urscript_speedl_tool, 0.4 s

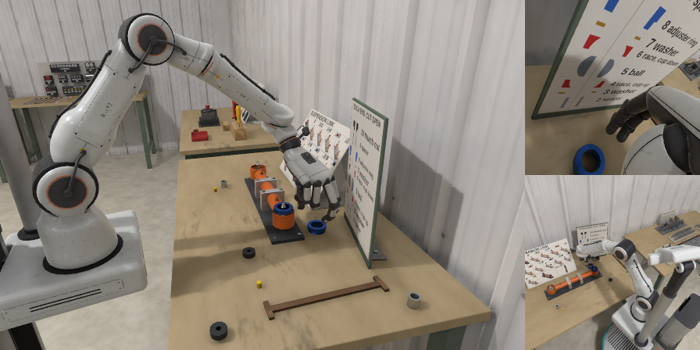R 142 474 872, -1 100 -1, 67 0 -74, 80, tips 21 16 177, 34 117 178, 9 117 178, -14 57 94, -31 55 85. Base. Camera 549, -1 38 93, 100 3 0

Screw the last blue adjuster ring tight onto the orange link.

speedl(in_tool([0.015, 0.008, 0.032, 0.00, 0.00, 0.00]), a=5)
rq_move(129)
set_thumb([0.000, 0.017, 0.000])
set_index([0.000, -0.013, 0.000])
set_middle([0.000, -0.014, 0.000])
set_ring([0.000, 0.000, 0.000])
set_little([0.000, 0.000, 0.000])
set_base([0.000, 0.000, 0.000])
